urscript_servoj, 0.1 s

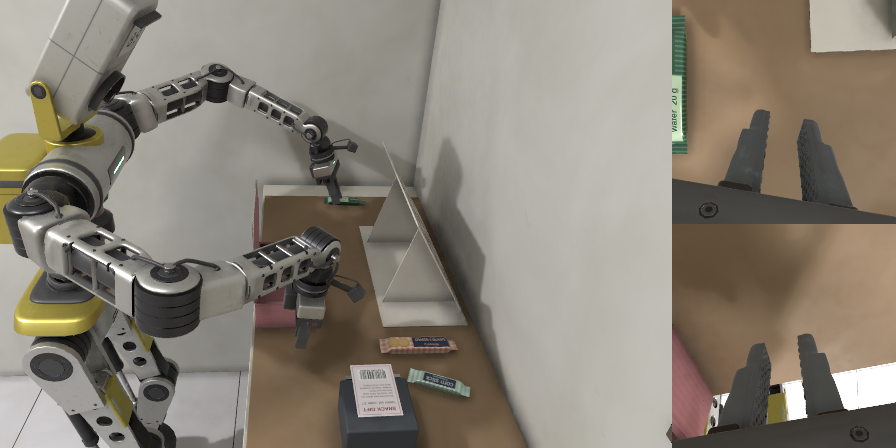R joints 90 43 -99 88 95 -87 -136, 470 -225 86, -13 -1 -99, 1 -100 1, 22. L joints 103 48 -123 74 -77 50 8, 589 332 85, 33 -9 -94, -26 -97 0, 22. Torso joints 466. Base. Camera 432 -978 808, 10 85 -52, 99 -9 6
servoj([1.5738, 0.7508, -1.7281, 1.5394, 1.6613, -1.5131, -2.3692]) # right
rq_move(205) # right
servoj([1.7930, 0.8356, -2.1504, 1.3000, -1.3517, 0.8723, 0.1376]) # left
rq_move(203) # left
set_torso([0.466])
set_base([0.000, 0.000, 0.0000])

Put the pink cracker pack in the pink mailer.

servoj([1.5741, 0.7499, -1.7282, 1.5397, 1.6614, -1.5133, -2.3679]) # right
servoj([1.7922, 0.8363, -2.1502, 1.2992, -1.3510, 0.8717, 0.1360]) # left
set_base([0.000, 0.000, 0.0096])
